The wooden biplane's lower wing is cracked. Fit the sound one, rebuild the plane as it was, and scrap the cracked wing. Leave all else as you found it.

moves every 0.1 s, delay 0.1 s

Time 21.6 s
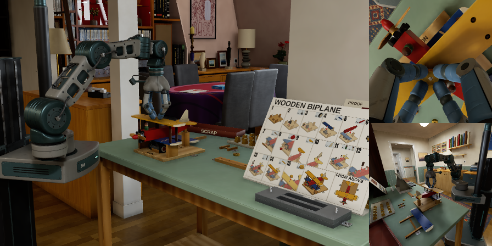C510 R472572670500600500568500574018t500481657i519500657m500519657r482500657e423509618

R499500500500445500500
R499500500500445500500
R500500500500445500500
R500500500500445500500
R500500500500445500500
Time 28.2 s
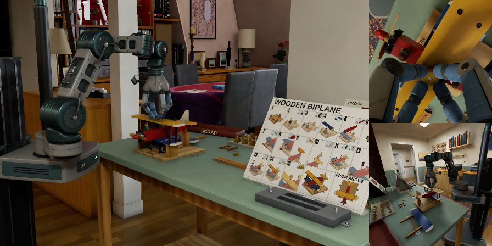C510 R473572670500600500581500558019t500481657i519500657m500519657r481500657e426501615

R499500500500443500500
R499499500500443500500
R501500500500443500500
R500500500500443500500
R499499499500443500500
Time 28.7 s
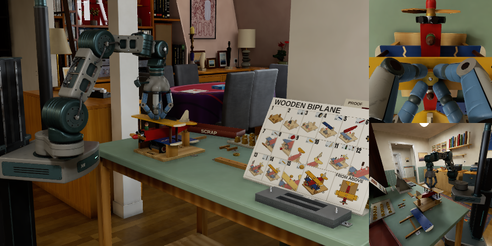C510 R473572670500600500491500600019t500481657i519500657m500519657r481500657e426501615

R500500500500443500500e500500500
R500500500500443500500
R500500500500443499500
R500500500500442499500
R500500500500442500500
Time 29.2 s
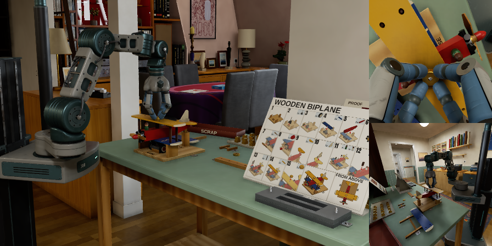C510 R473572671500600500410500543019t500481657i519500657m500519657r481500657e427500615

R500500499500443500500
R500500499500443500500e499501500
R500499500500447500500
R500500500500466500500
R500500500500487500500i488499495m501490495r511499495
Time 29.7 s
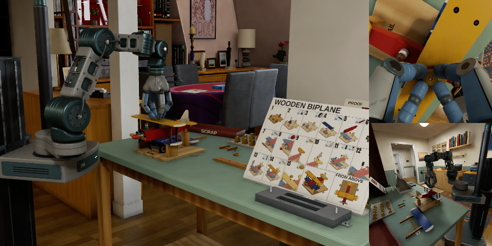C510 R472571670500600500414500449019t500481657i519500657m500519656r481500657e427499615

hold
Ri488499495m501490495r511499495
Ri488499495m501490496r510499495
Rt500503499i494499498m501495498r505499498
Rt500501500i500500499m500500499r501500500
R500500500500513500500t500498500i502500500m500502500r498500500
R500500500500535500500
